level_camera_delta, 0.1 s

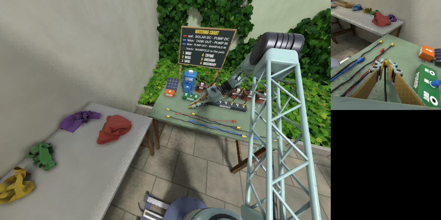R 260 708 730, -81 58 -9, -14 -3 99, 14. Base. Camera 782, 0 73 69, 100 0 0

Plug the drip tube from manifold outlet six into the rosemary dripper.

R536463497504495490486 B500500500
